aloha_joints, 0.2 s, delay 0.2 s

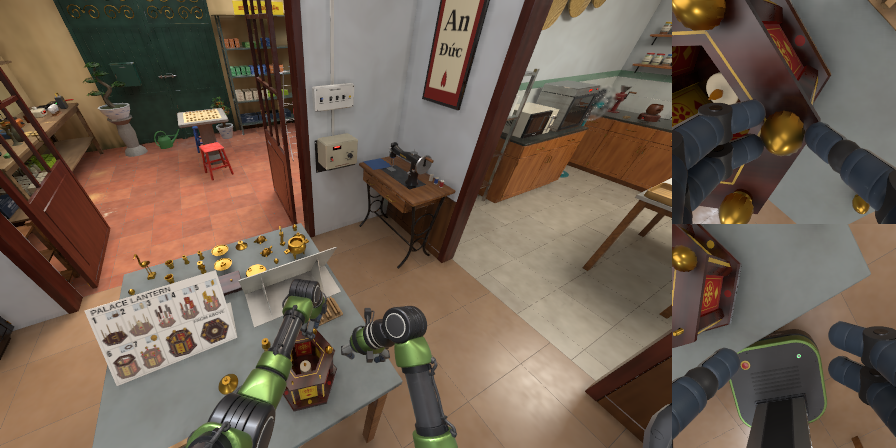R joints -5 -3 122 38 -99 109, 463 -129 1096, 17 -2 -99, -9 -100 0, 53, tips 0 -36 145, 12 35 146, -12 34 146. L joints -20 28 62 6 -63 166, 622 15 985, -17 11 -98, 82 -53 -21, 24, tips 0 21 145, 12 -20 147, -12 -19 146. Torso joints 822. Base. Head -6 38. Camera 120 -10 1841, 78 -9 -62, -11 -99 0
[-0.356, 0.496, 1.089, 0.108, -1.104, 2.902, 0.19, 0.000, 0.021, 0.145, 0.012, -0.020, 0.147, -0.012, -0.019, 0.146, -0.079, -0.053, 2.121, 0.663, -1.722, 1.900, 0.42, 0.000, -0.036, 0.145, 0.012, 0.035, 0.146, -0.012, 0.034, 0.146, 0.822, 0.000, 0.000, 0.000, -0.110, 0.660]

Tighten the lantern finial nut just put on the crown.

[-0.342, 0.515, 1.059, 0.331, -1.211, 2.364, 0.03, 0.000, 0.019, 0.145, 0.012, -0.013, 0.147, -0.012, -0.015, 0.146, -0.079, -0.053, 2.120, 0.663, -1.722, 1.900, 0.42, 0.000, -0.036, 0.145, 0.012, 0.035, 0.147, -0.012, 0.035, 0.146, 0.822, 0.000, 0.000, 0.000, -0.110, 0.660]
